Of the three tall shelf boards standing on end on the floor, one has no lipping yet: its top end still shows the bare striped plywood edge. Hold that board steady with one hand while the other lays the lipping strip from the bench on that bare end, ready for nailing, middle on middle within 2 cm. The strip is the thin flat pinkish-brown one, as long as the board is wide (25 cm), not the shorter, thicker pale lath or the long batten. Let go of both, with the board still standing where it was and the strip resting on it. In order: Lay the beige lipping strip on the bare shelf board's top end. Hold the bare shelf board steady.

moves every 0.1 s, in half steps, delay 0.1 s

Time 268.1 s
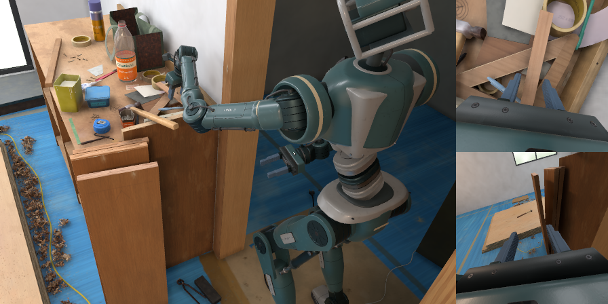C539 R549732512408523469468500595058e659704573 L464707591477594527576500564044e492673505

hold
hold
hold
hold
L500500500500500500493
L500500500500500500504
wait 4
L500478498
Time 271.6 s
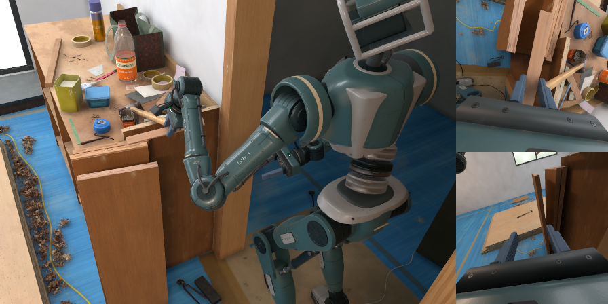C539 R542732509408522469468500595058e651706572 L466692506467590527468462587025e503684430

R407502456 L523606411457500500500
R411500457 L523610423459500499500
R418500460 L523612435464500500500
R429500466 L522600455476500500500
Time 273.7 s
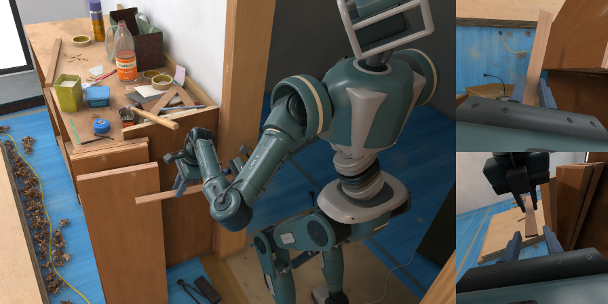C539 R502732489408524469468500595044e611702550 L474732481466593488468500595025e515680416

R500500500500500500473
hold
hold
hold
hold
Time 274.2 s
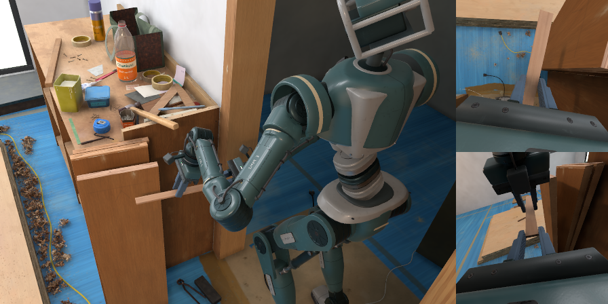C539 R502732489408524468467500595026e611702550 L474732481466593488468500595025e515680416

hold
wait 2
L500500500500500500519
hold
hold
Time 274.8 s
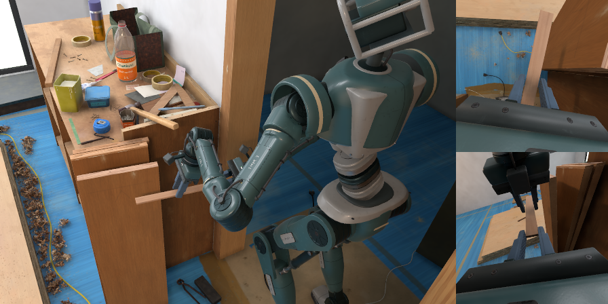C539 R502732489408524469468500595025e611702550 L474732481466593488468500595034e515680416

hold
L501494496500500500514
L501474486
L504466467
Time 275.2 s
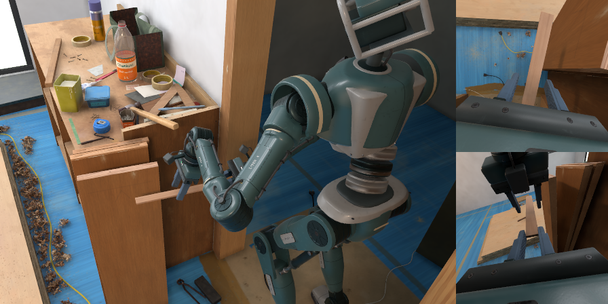C539 R502732489408524469468500595025e611702550 L474731481466593488468500595057e515680415

L505484436499500506500e570500459
R498496502 L505516414496500513500e613524460
R496482509 L501552413493500519500e634546476
R493464516 L496580430490500524500e624552500
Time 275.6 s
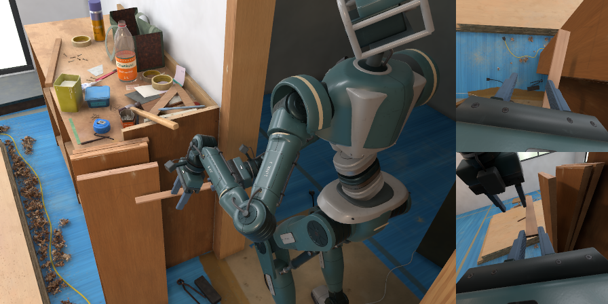C539 R501731490408524469468500595025e611702551 L475730467460591487468499595058e529681408

R488448524498500502500 L491600451489500528500e594544512
R485438531 L489606472487500531500e563540521
R484436535 L488608492488500533500
R484440533500500502500 L490608512488500535500
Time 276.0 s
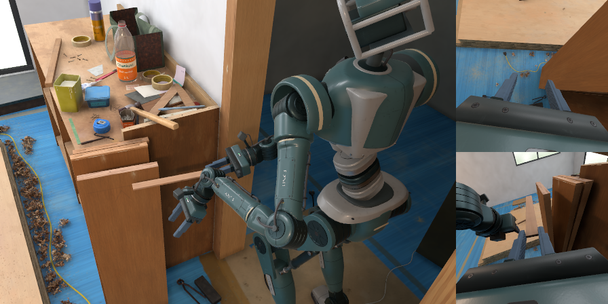C539 R499720495408523468468500595025e608695558 L473750457443580480467501594058e549691410

R485450529 L493606528490502534500
R487462521 L494600544490502534500
R494480511 L496592560490502534500
L499582575490502532500
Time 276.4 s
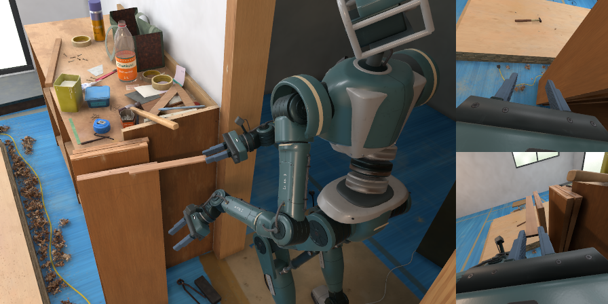C539 R496711500408523468468500595025e604686565 L471772463426562474467500594058e555704422

L499570586489500530500
L497558596491500528500
L492544601492502524500
L487530598495502517500
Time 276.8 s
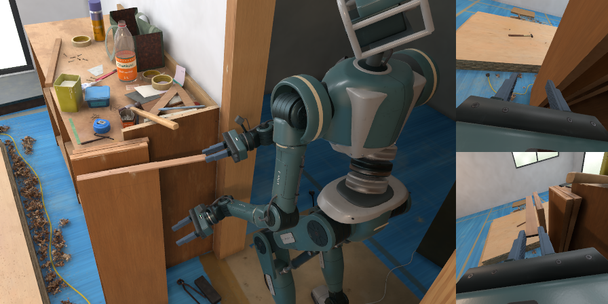C539 R496711501408523469468500595025e604686566 L471786482414543471467500595058e554717446

L485518584
L485508562
L492504532
hold
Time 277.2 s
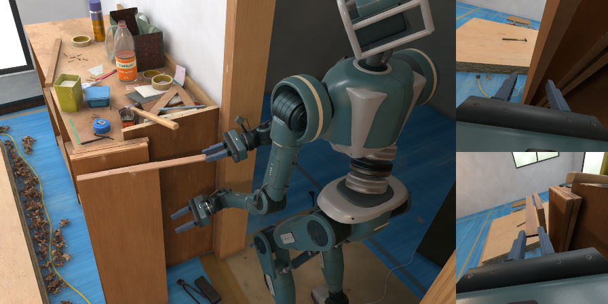C539 R496711500408523469468500595025e604686566 L468789497412537470468499595058e548720465

hold
hold
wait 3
L498500498
hold
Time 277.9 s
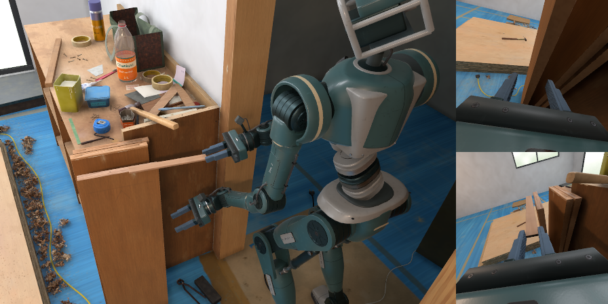C539 R496711501408523469468500595025e604686566 L468790498412538470468500595058e548720466

hold
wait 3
R500498500e500508502 Le505508495
Re499510504 Le508516490
Re495508507 L502498500e510520486
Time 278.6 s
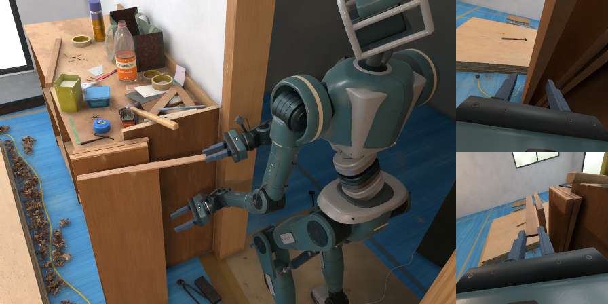C539 R496711500408523468468500595025e604686566 L468790498412538470468499595058e548721465

Re494504509 Le509522484
Re492506510 Le509526484
R500498500e492508510 Le509530482
Re490508512 Le509532482
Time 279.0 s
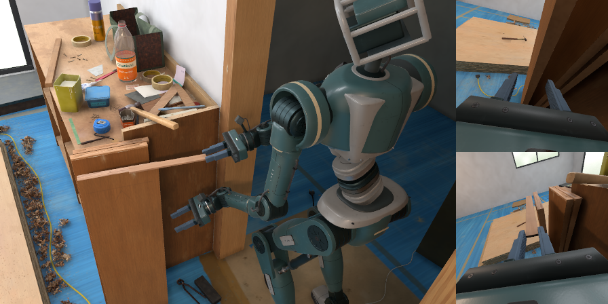C539 R496711501408523469468500595025e603688567 L468790498412538470468500595058e550725462

Re490508512 Le509536482
Re488508512 Le511538482
R500498498e488508512 Le509540482
Re490508510 Le509540482
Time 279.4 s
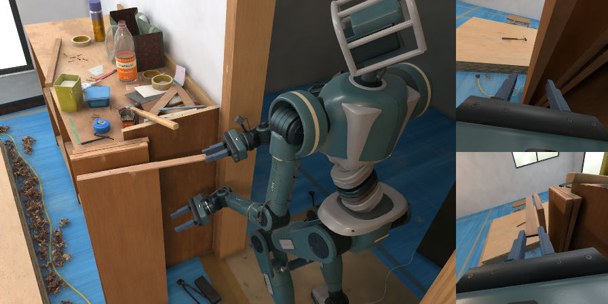C539 R496711501408523469468500595025e601689570 L468790498412538470468499595058e552732458

Re490510510 Le507540484
Re492508510 Le508540486
R500498500e492508510 Le508540488
Re493508507 Le506540489
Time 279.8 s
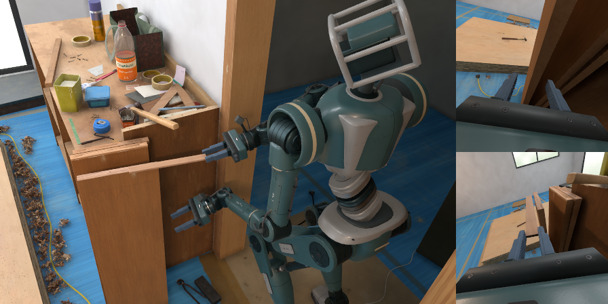C539 R496711500408523469468500595025e599691572 L468789498412538470468500595058e554741455

Re493508507 L498500500e504540489
Re493508507 Le504540491
R500500500e495508505 Le504540491
Re495508505 Le504540491
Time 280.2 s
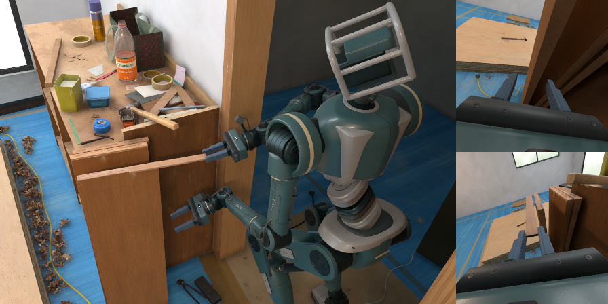C539 R496710501408523469468500595025e597692574 L468789498412538471468500595058e555749452

Re495508505 L500500498e503540493
Re497508505 Le501540494
Re496508503 Le501536496
Re498506502 L500500500e500528498
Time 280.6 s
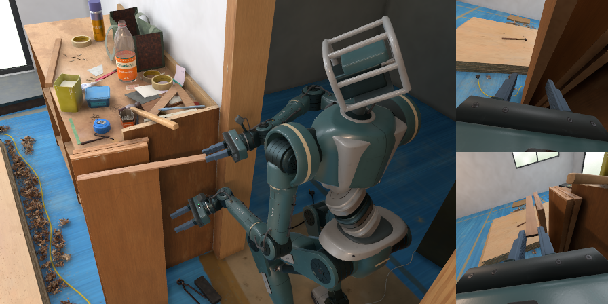C539 R496711501408523469468500595025e596694575 L468790497412538471468500595058e556757451

R500500500498500502500e498504500 L500502500e500522500
Re498504500 Le500516500
hold
hold
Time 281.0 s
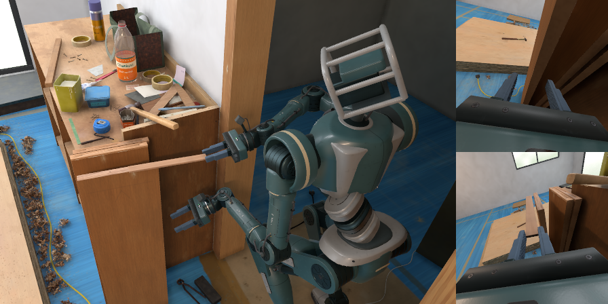C539 R496711501408522469468500595025e596695575 L468790497412538471468500595058e556762450

R500502500
hold
hold
hold
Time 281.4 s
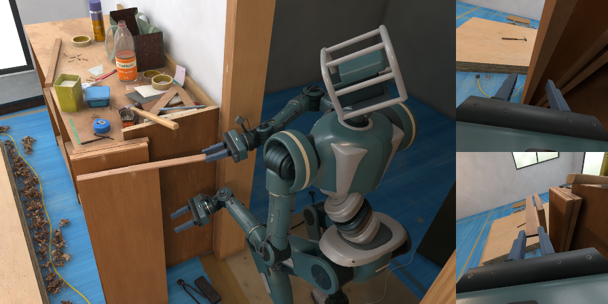C539 R496711501408522469468500595025e596695575 L468790497412538470468500595058e556763450

R491500496500500502500 L482502499
R481500493499500504500 L463504498498498500500
R472502489497500509500 L447504497
R470502491496500511500 L442502496500498500486
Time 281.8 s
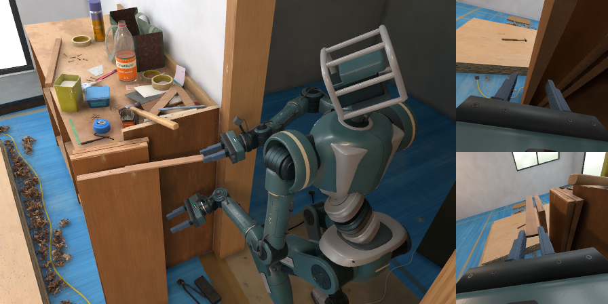C539 R493711500407520468468500595025e595696574 L463790497412537469467500594058e554763451

R472502489497500509500 L441502490
R476500492497500507500 L449502489
R487500494 L459500489
L470500491
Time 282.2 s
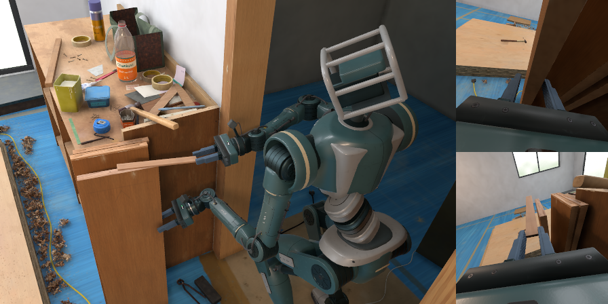C539 R488711498406515468468500595025e593701569 L453790496413537469466500594044e546763453

L483500495
hold
hold
L500500500500500500472
hold
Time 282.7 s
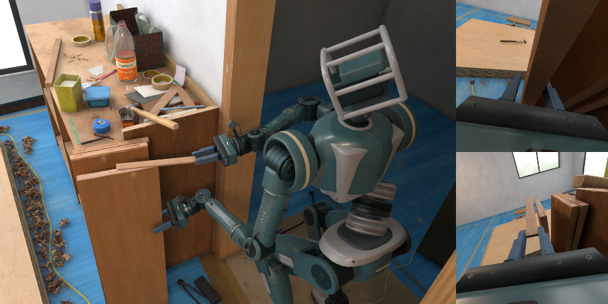C539 R488711498406514468468500595025e592702569 L448790494413537469467500594044e544762453

hold
hold
hold
hold
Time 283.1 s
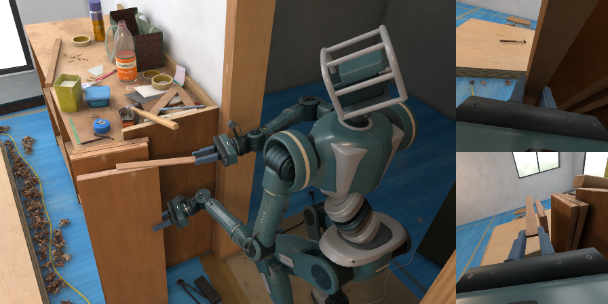C539 R488711498406514468468500595025e593702569 L448790495412537469467500594025e544762453

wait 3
L506500501498500500500
L513500504498500502500
L524500508497500505500
L535498514495500507500
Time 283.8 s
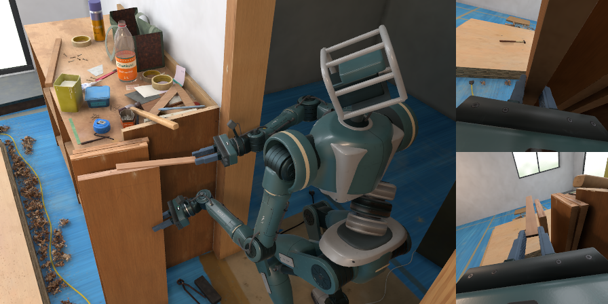C539 R488711498406514468468500595025e593702569 L449790495412537469467500594025e544762453

L541500515495500507500
L544500517495500507500
L543500515495500507500
L541500515497500507500
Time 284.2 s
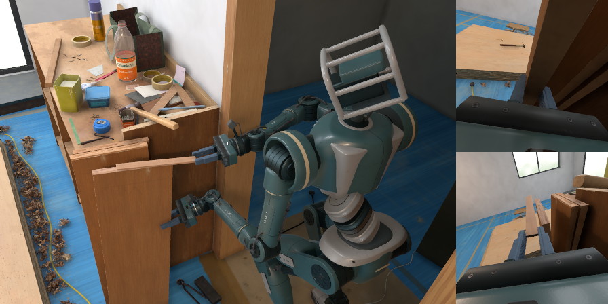C539 R488711498406514468468500595025e593702569 L457790498410530469467500594025e548763453

L532502510497500505500
L524502510
L515500505498500500500
hold
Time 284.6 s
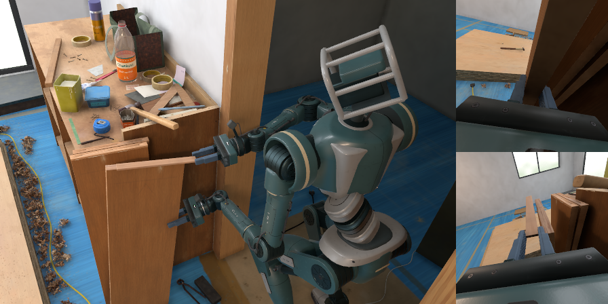C539 R488711498406514468468500595025e593702569 L462790499409526468467500594025e551763454

hold
hold
R490500514
R480502526
R474506535502500498500
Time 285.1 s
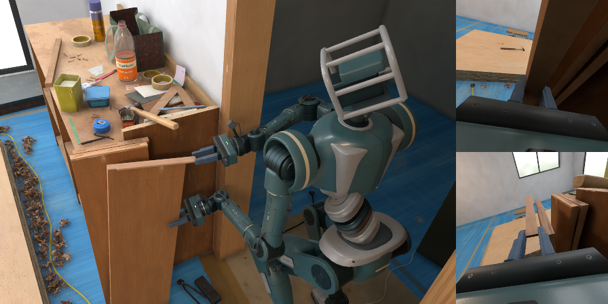C539 R487711498406514468468500595025e593702569 L462790500409526468467500594025e552763454

R475512533
R482518524
R490520512
R494518503
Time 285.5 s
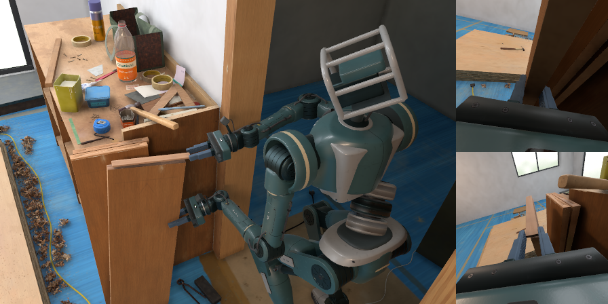C539 R482713505407515468467500595025e593700570 L462790500409526468467500594025e552763454

R498516500
hold
hold
hold
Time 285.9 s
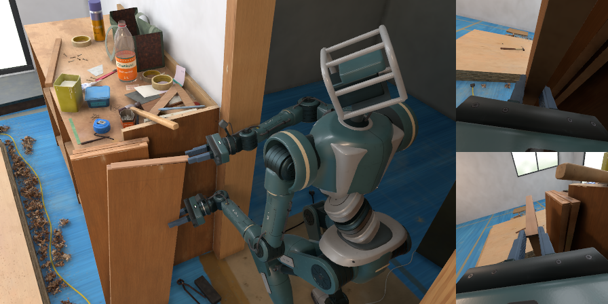C539 R482717505407515468467500595025e593703569 L462790500409526468467500594025e552763454

R500500500500500500511
hold
hold
R500500500
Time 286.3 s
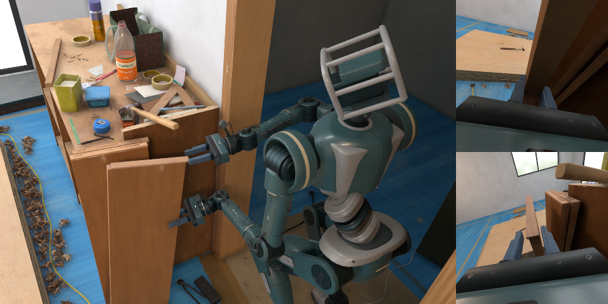C539 R482717505407515468467500595036e593703569 L462790500409526468467500594025e552763454

R500500500500500500514
hold
hold
hold
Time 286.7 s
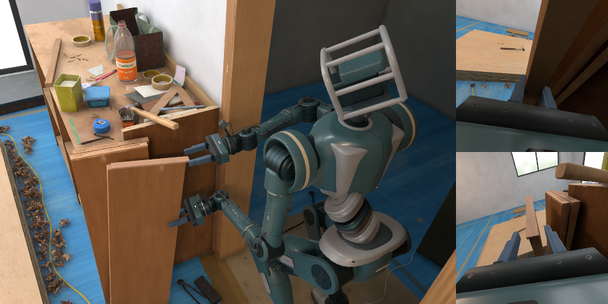C539 R482717505407515468467500595050e593703569 L462790500409526468467500594025e552763454

R502500502
R513498504 L498500498
R526496510e516508522 L491500496499500496500
R539492513 L482500493501498494500
R546486516 L476500492501498492500
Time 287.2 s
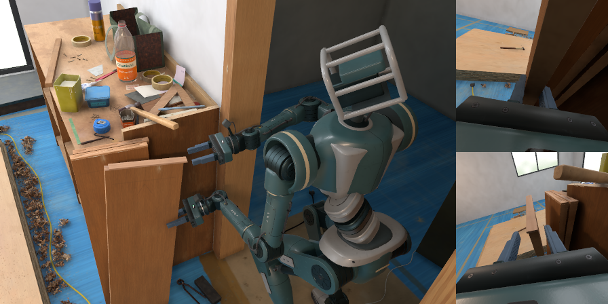C539 R485716506407515468467500595050e594704571 L461790499409527468467500594025e551764453

R550478517 L472500489501498492500
R552476517 L469502487501500492500
R550472516 L472502489501500492500
R543470515 L474502490501500494500
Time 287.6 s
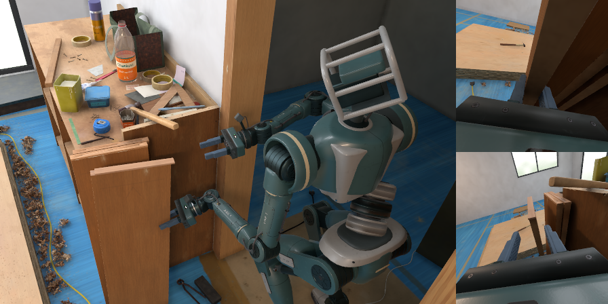C539 R496712510406515468468500595050e601702579 L454790496411533469467500594025e548764453

R535472512 L480502491501500494500
R528478509 L484502493
R515488505 L491502496499500496500
L494502499500500498510
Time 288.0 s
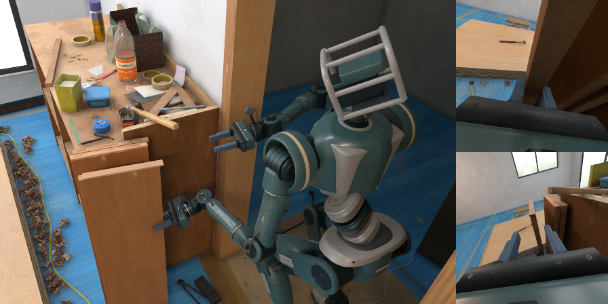C539 R503707512406515468468500595050e606698585 L449790494412537470467500594025e544763453

hold
R500500498 L500502500498498498503
hold
L500500498500500500506
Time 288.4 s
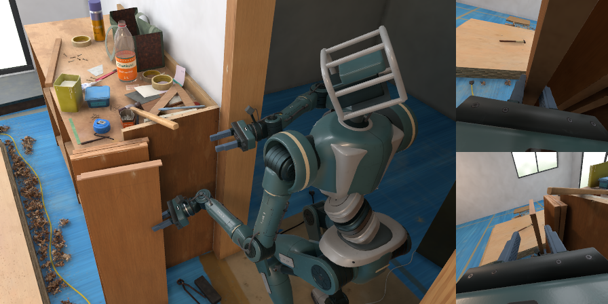C539 R503706512407515468467500595050e606697585 L448791495413537469467500594028e544763453

L500498500500500500500
L500500500500500500503
hold
L502500502500500500522
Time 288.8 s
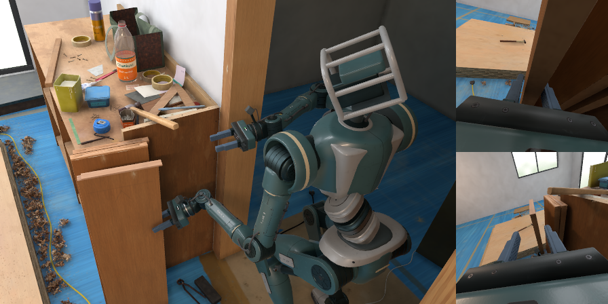C539 R503706512407515468467500595050e606697585 L448791495412537469467500594034e544763453

L521500506
L545498512
L570500516
L580500516
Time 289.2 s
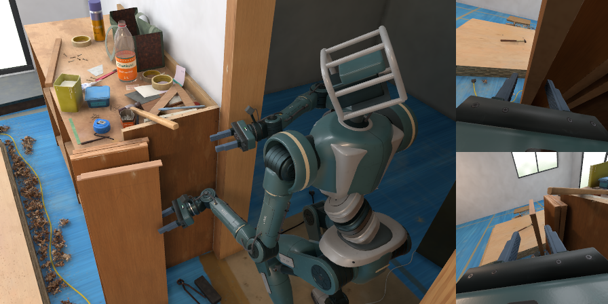C539 R503706512407515468467500595050e606697585 L455790496413537469467500594056e546763453

L577500511
L562500503
L535500500
hold
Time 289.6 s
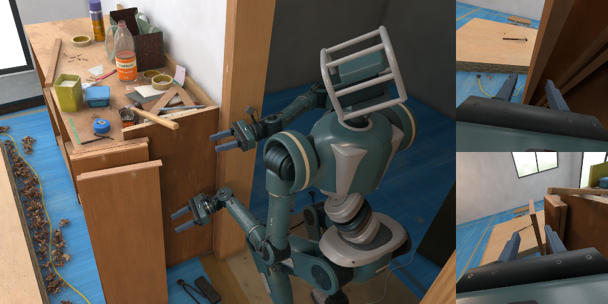C539 R503706512407515468467500595050e606697585 L469790498412537469467500594056e556763451

hold
hold
hold
hold
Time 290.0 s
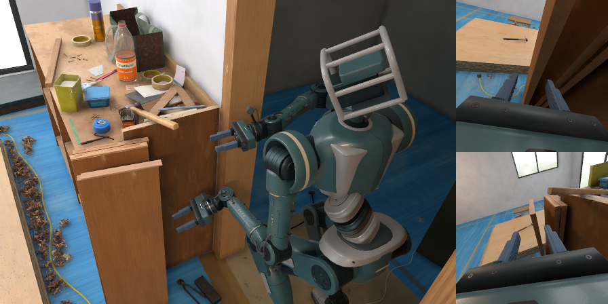C539 R503706512407515468467500595050e606697585 L470790498412537469467500594056e557763451

hold
L500500502
hold
hold
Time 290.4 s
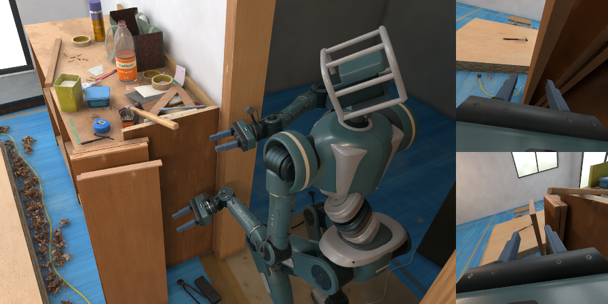C539 R503706512407515468467500595050e606697585 L470790498412537469467500594056e557763451

hold
hold
hold
hold
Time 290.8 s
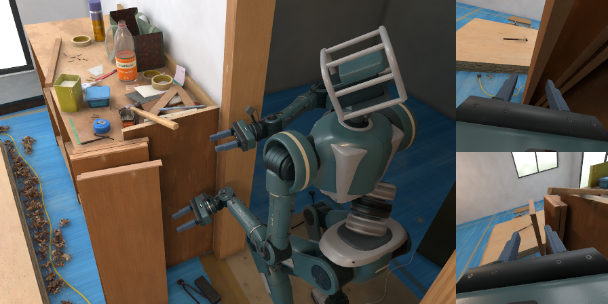C539 R503706512407515468467500595050e606697585 L470790498412537469467500594056e557763451

done
